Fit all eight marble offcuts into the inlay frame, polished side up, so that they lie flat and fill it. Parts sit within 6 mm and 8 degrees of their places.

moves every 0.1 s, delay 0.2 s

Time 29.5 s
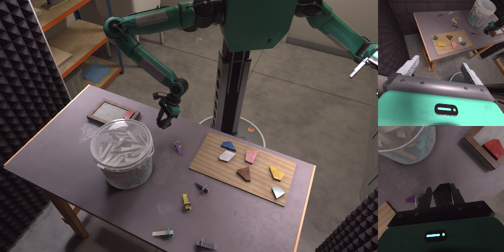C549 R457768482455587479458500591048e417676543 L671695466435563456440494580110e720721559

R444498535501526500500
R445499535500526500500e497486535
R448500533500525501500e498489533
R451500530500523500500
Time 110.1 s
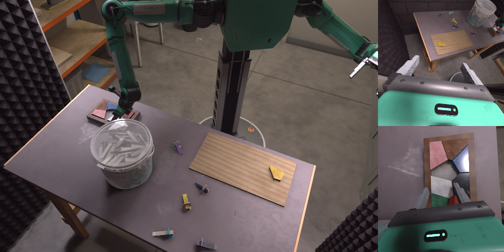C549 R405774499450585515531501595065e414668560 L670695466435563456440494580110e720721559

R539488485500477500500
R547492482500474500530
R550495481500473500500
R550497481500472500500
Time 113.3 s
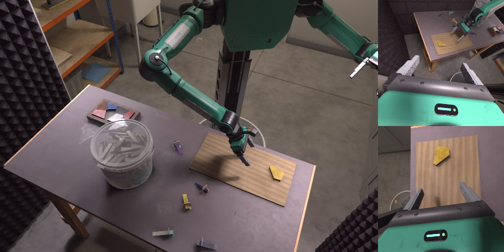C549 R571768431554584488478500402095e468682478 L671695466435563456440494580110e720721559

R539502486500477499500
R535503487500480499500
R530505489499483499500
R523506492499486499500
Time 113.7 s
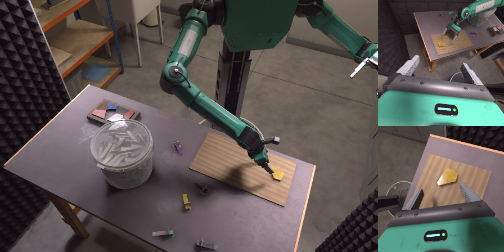C549 R589769424555583508513501401095e488693472 L671695466435563456440494580110e720721559

R515507495499489500500
R509508497499492500500
R504507499
R500506501500499500500
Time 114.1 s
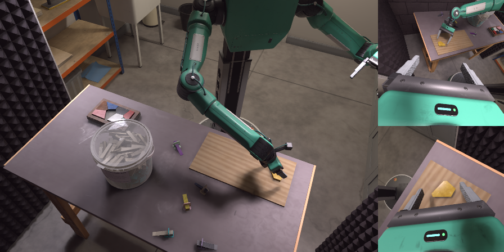C549 R597773421553583517530500405095e501698470 L671695466435563456440494580110e720721559

R499503501
hold
hold
hold
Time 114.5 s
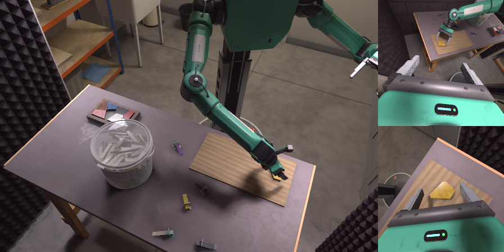C549 R597775421553583518531501405095e502699471 L671695466435563456440494580110e720721559

hold
R498498501
R497498501
R496498501
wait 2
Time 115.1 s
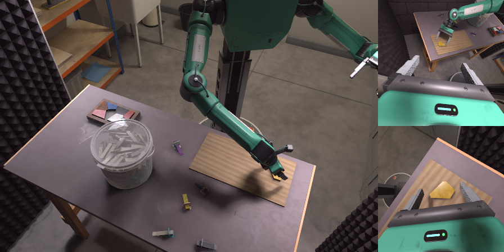C549 R597775421553583518531500405095e502699471 L671695466435563456440494580110e720721559

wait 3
R500509501
R500518502499499500500
R499519502
R499514501
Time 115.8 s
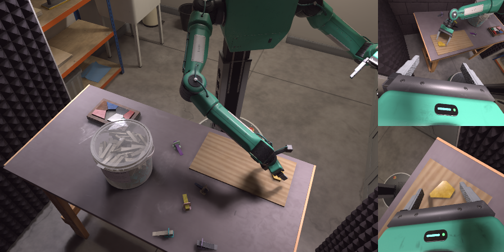C549 R597777421553583518531500405095e503702471 L671695466435563456440494580110e720721559

R498507501
hold
hold
R499499501
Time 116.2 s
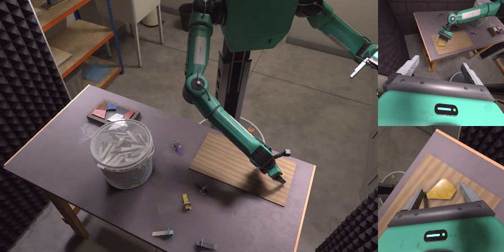C549 R597783421553583518532500405095e504704472 L671695466435563456440494580110e720721559

R499499501500500499496
hold
R499499501500500500496
hold
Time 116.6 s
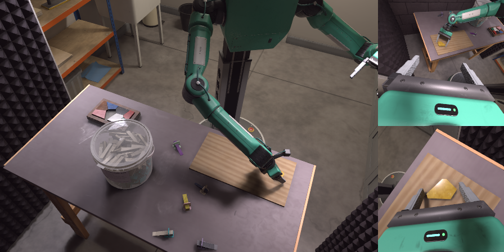C549 R597783421553583518532500405091e504704472 L671695466435563456440494580110e720721559

R499499501500500500496
hold
R499499501500500500496
hold
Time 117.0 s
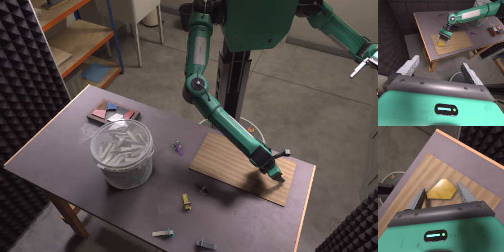C549 R597783421553583518532500405083e504704472 L671695466435563456440494580110e720721559

R499498501500500500496
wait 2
R499489501
R497478502500501500500e494486496
R489472504500508500500
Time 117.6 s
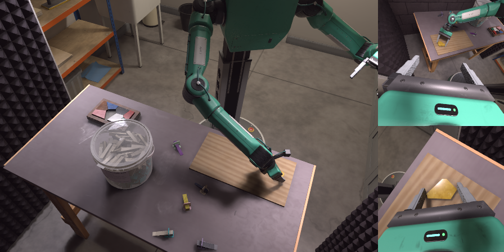C549 R597782421553583518532500405081e504703472 L671695466435563456440494580110e720721559

R478472507500516500500
R463477511500523500500
R452483515500526500500
R447490517500528500500
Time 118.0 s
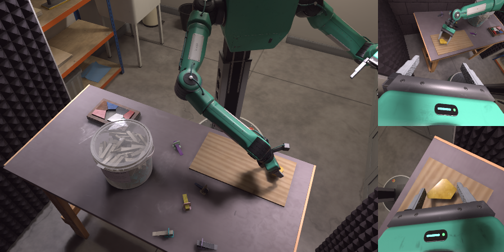C549 R591772423555583508516500401081e487692472 L671695466435562456440494580110e720721559

R447494518501528500500
R448497518501528500500
R448499518501528500500
R447499519501528500500
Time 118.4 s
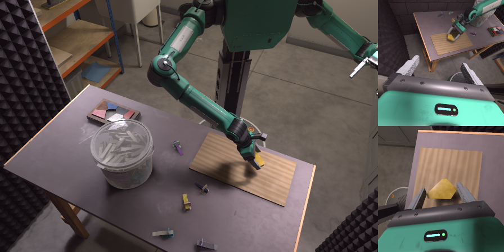C549 R569768429554583485475499403081e464679479 L671695466435562456440494580110e720721559

R447499520501529500500
R448499519500529500500
R448499518500529500500e463512537
R448499518500528500500e467509537
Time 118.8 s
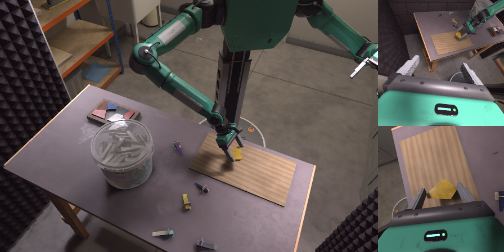C549 R546768437543583465437500422081e445681494 L671695466435562456440494580110e720721559

R449499518500528500500e471507536
R448500519500529500500e475504534
R449500520500529500500e479501531
R449500520500528501500e481498529
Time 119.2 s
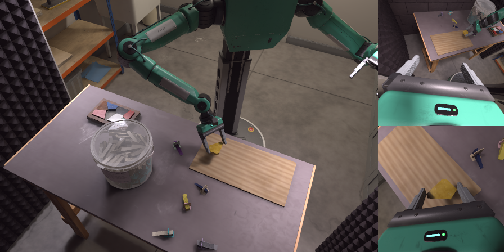C549 R524768445525583450410500456081e432684510 L671695466435563456440494580110e720721559

R449500520500528501500
R449500521501528500500
R449500522501528500500
R450499523500529501500
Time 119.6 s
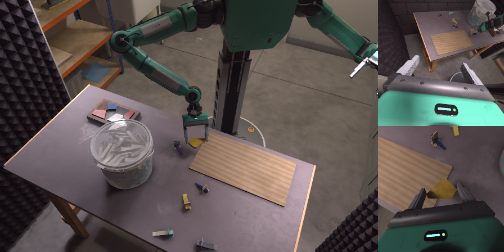C549 R501768454502582443400500496081e424682523 L671695466435563456440494580110e720721559

R450499523500529501500
R451500523500528501500
R450500523501528501500
R450499524501528500500
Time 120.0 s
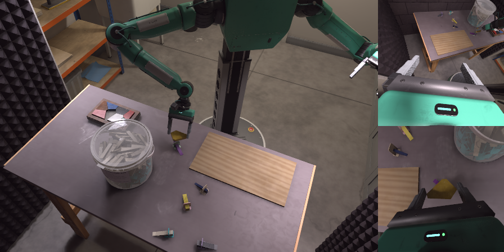C549 R480768463479582448408500538081e419680534 L671695466435563456440494580110e720721559

R450499525500529500500
R451499525500529501500
R451499525500528501500
R452499525500528500500
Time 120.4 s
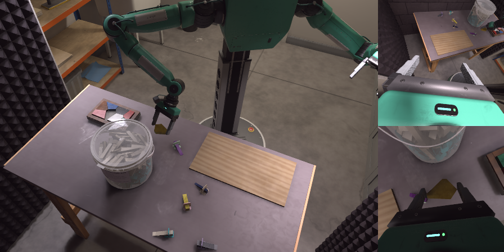C549 R458768473459583461432500573081e416675544 L671695466435563456440494580110e720721559

R451499526500528500500
R452499527501528501500
R452499527501528501500
R452499526500529500500e498496518 Le500499499
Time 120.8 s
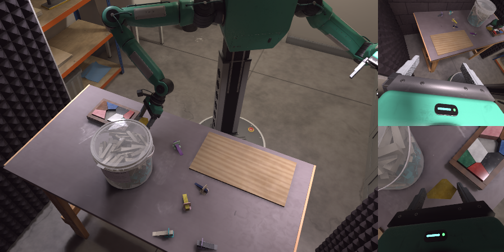C549 R437768484447583481467500594081e415671553 L671695466435563456440494580110e720721559

R453499526500528500500
R455499525500527501500
R458500525501525501500
R462501522500522500500
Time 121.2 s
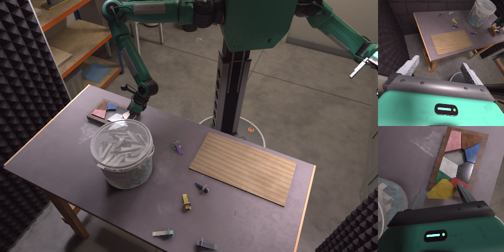C549 R416768495444583505509500600081e414668561 L670695466435563456440494580110e720721559

R466502520500520500500
R471502517500517501500
R478503514500514501500
R484505510500511500500
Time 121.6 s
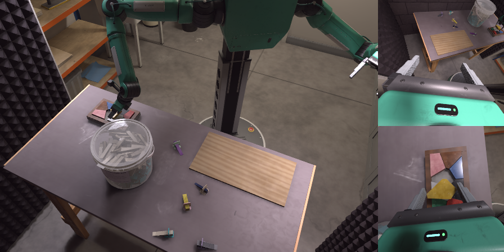C549 R400769504449583524541499591081e414667563 L670695466435563456440494580110e720721559

R489506507500508500500
R495506504500505500500
R499505503
R501503501
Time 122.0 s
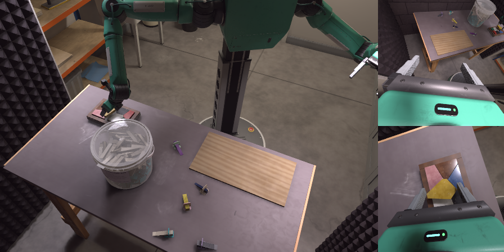C549 R393772508453582531554499584081e414668562 L670695466435563456440494580110e720721559

R501500501
hold
hold
hold
